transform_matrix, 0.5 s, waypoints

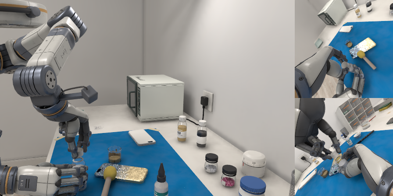R 412 122 56, 11 96 -25, 99 -9 9, 27, tips 15 26 124, 21 68 125, 4 68 125, -13 65 122, -28 65 109. L 416 125 110, 0 3 -100, 31 -95 -3, 18, tips 15 -30 124, 23 -62 125, 6 -64 125, -10 -43 56, -22 -42 51. Camera 842 -260 370, -49 84 -22, 86 50 0
right matrix: -0.063 0.992 0.109 0.412 0.260 -0.089 0.962 0.122 0.964 0.089 -0.252 0.056; gripper: 0.027; thumb: 0.015 0.026 0.124; index: 0.021 0.068 0.125; middle: 0.004 0.068 0.125; ring: -0.013 0.065 0.122; little: -0.028 0.065 0.109
left matrix: 0.952 0.305 -0.003 0.416 0.305 -0.952 0.029 0.125 0.006 -0.029 -1.000 0.110; gripper: 0.018; thumb: 0.015 -0.030 0.124; index: 0.023 -0.062 0.125; middle: 0.006 -0.064 0.125; ring: -0.010 -0.043 0.056; little: -0.022 -0.042 0.051

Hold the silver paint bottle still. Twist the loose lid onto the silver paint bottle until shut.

right matrix: -0.063 0.992 0.109 0.412 0.260 -0.089 0.961 0.122 0.963 0.089 -0.253 0.055; gripper: 0.013; thumb: 0.012 0.055 0.114; index: 0.020 0.050 0.119; middle: 0.004 0.058 0.122; ring: -0.013 0.060 0.120
left matrix: 0.952 0.305 -0.004 0.416 0.305 -0.952 0.028 0.125 0.004 -0.028 -1.000 0.103; gripper: 0.002; thumb: 0.017 -0.061 0.111; index: 0.022 -0.048 0.120; middle: 0.005 -0.048 0.118; ring: -0.011 -0.044 0.055; little: -0.021 -0.041 0.052
